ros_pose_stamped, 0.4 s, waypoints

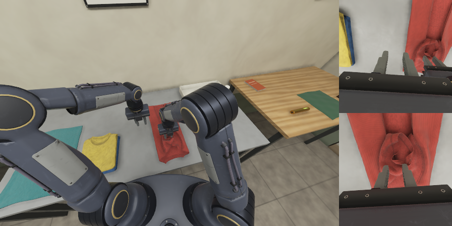R 396 8 69, 0 0 -100, 27 -96 0, 28. L 417 159 181, 0 0 -100, 26 -96 0, 31. Base. Head 0 50. Camera 50 1 708, 64 0 -77, 0 -100 0
right_pose: {position: {x: 0.3957, y: 0.0080, z: 0.0693}, orientation: {x: 0.991, y: 0.137, z: 0.000, w: 0.001}}
right_gripper: {position: 0.0284}
left_pose: {position: {x: 0.4171, y: 0.1593, z: 0.1811}, orientation: {x: 0.991, y: 0.133, z: -0.002, w: 0.002}}
left_gripper: {position: 0.0313}
base: {forward: 0.0000, left: 0.0000, turn_left: 0.000}
head: {pan: 0.001, tilt: 0.872}

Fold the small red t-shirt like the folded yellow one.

right_pose: {position: {x: 0.3991, y: 0.0097, z: 0.0470}, orientation: {x: 0.991, y: 0.137, z: 0.001, w: 0.000}}
right_gripper: {position: 0.0345}
left_pose: {position: {x: 0.4171, y: 0.1591, z: 0.1811}, orientation: {x: 0.991, y: 0.133, z: -0.002, w: 0.002}}
base: {forward: 0.0000, left: 0.0001, turn_left: 0.000}
head: {pan: 0.002, tilt: 0.870}
